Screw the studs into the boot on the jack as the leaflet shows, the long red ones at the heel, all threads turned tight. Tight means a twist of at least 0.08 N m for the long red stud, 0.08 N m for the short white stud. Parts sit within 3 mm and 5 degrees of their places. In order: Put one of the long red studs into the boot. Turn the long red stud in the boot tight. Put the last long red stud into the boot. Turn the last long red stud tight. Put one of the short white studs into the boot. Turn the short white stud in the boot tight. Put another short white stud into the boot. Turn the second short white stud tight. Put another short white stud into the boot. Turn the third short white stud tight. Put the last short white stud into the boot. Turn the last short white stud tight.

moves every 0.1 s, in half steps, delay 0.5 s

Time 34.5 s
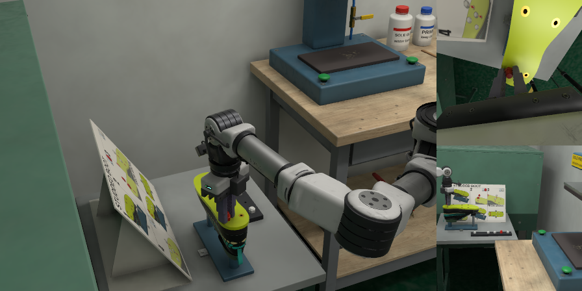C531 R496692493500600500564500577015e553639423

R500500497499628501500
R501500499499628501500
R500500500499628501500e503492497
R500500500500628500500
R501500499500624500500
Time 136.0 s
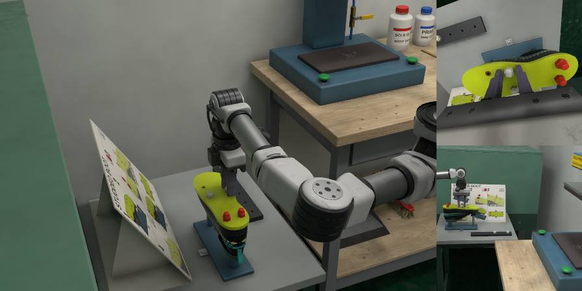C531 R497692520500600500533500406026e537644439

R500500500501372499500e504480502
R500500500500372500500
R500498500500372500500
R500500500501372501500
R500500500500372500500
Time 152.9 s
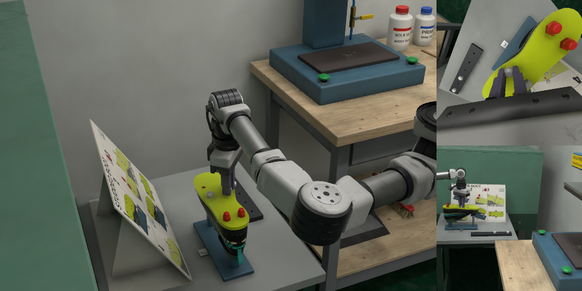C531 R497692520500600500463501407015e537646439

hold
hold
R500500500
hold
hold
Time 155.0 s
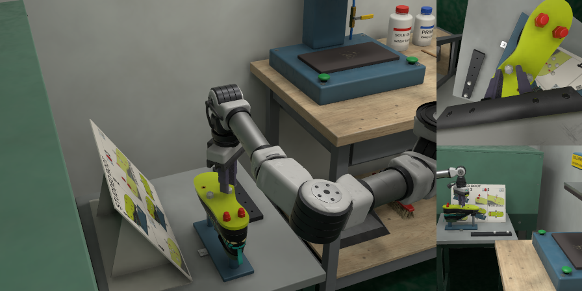C531 R497688520500600500454500411026e537645439

R509502611501388499500
R509514608500388500500
R508534601500388500500
R505554592501388501500
R503574578503386500500
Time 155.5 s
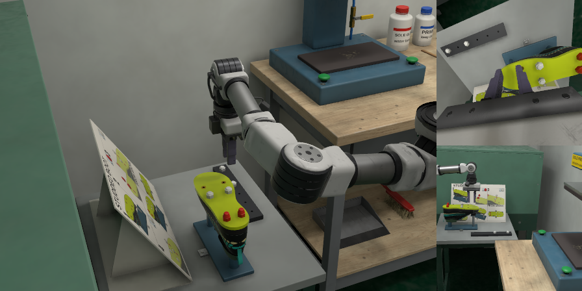C531 R498681541500600500536500407026e530635454

R502588565503386500500
R502596555501388499500
R502598550500390500500
R502592538500402500500
R503580527501422501500
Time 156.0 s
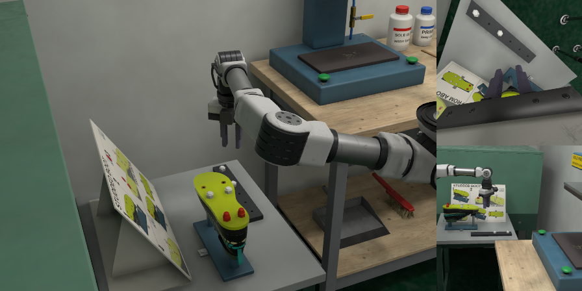C531 R500689566500600499598500478026e524630477

R499562514501450501500
R501544507501472501500
R499526501
R500510500
hold
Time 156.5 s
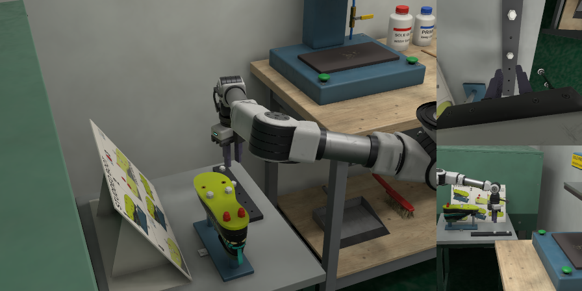C531 R501712579501600499576500564026e521637491

hold
hold
R500518500
R499534499e497524500
R499540499
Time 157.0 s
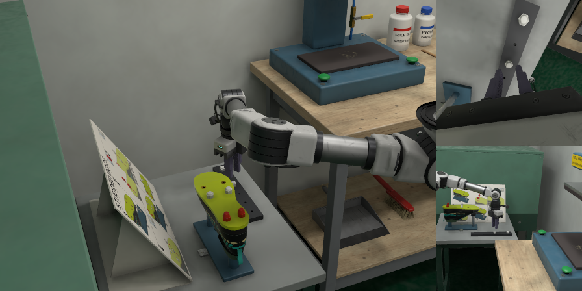C531 R501721580500600500564500577026e520642494

R500534500
R500524500
R500520500
R499514501
R500510500
hold
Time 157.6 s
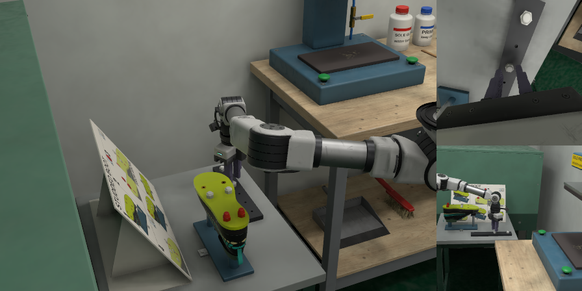C531 R501727580500600500564500577026e519645494

hold
hold
R500500500500498500474
hold
hold
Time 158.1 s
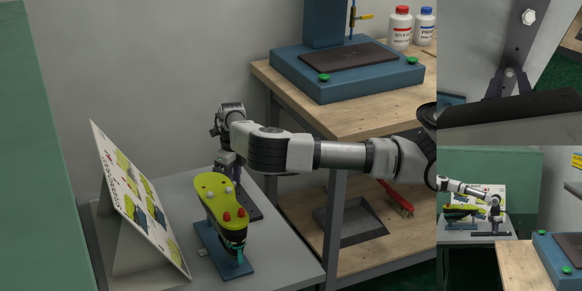C531 R501731580500600500564500577026e519648494

hold
hold
hold
hold
hold
R500482500
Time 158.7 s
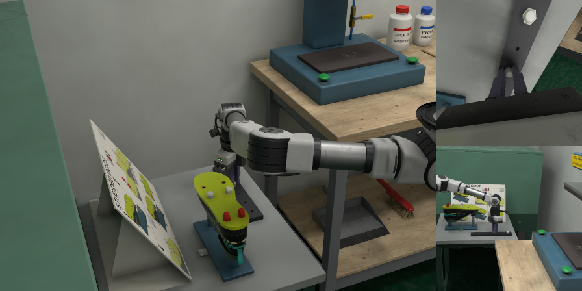C531 R501731580500600500563500577015e519648494

R500460500
R500436500
R501422499499498499500
R499404496499480499500
R496394487500456500500
R491392473500428500500
R488396460501410499500
R483404445500402497500e519444453
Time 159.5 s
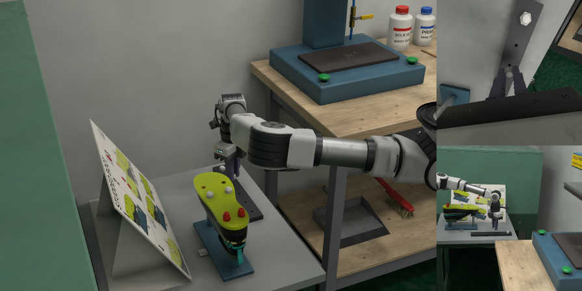C531 R501722580500600500563500578015e520644494

R478414434500402497500e514468444
R473430419499400499500e509498432
R466448406499400499500e514498426
R464472398499400499500e521490422
R464486395499400499500e520502420
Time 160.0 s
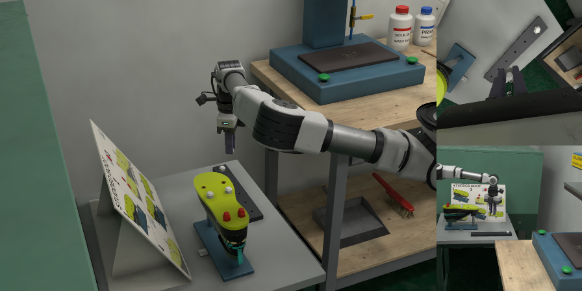C531 R499695574500600500514500599015e523629488

R463500393499400499500e521510422
R461506395500402500500e526502428
R466508406500416500500
R476508422500436500500
R480514445499460499500
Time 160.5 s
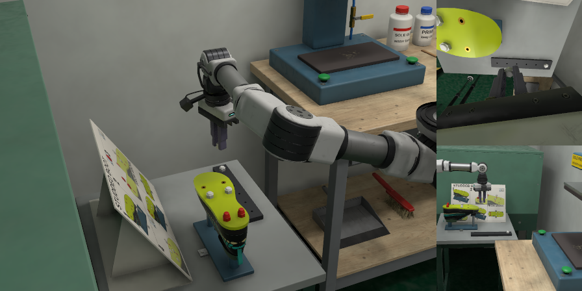C531 R491682551500600500433500574015e527624470

R488518465499480499500
R494512484500492500500
hold
R500500500
hold
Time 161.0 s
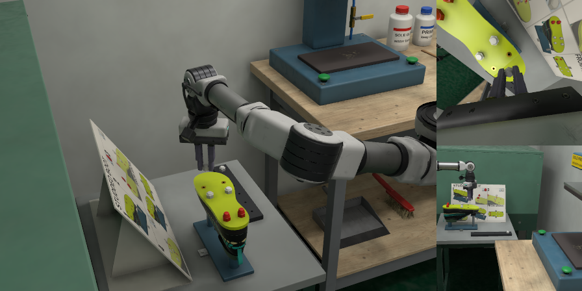C531 R484683530500600501401500515015e533624454

hold
R500512500500498500500
R499524499500496500500
R499528499500494500500
R500522500
R500516500500498500500
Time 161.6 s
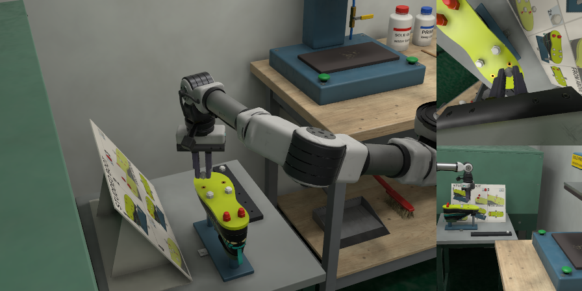C531 R482685525500600500400500506015e535625451

R500514500
R500512500
R500510500
hold
hold
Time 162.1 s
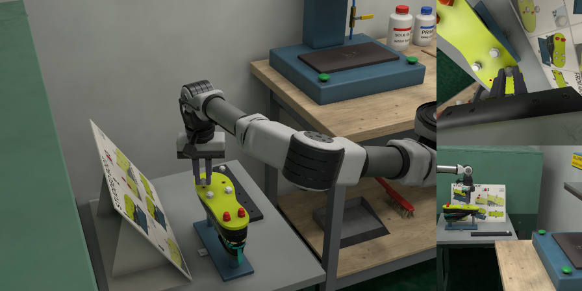C531 R482690525500600500400500503015e534627451

R500504500499550501500
R499504499499600501500
R499504499499626501500
R499504499499628501500
R499504499500628500500
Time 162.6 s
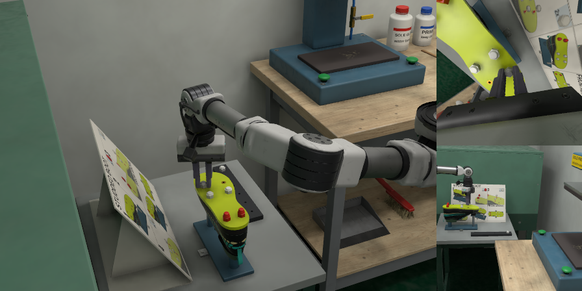C531 R482692525500600500400500503015e534628451

R499504499500630500500
R499504499500630503500
R499504499500630503500e496526496
R499502499499630501500
R499502499499630501500
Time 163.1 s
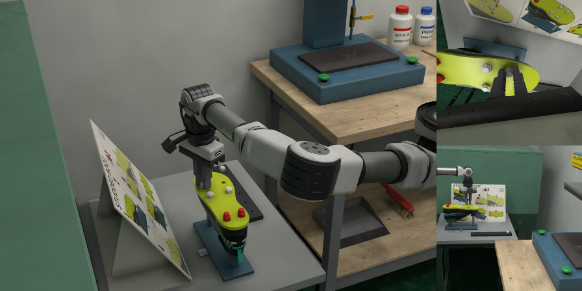C531 R482692525500600500430500571015e533632450

R499502499500630500500
R499502499500628500500
R499502499499628501500
R499502499499628501500
R499502499500628500500
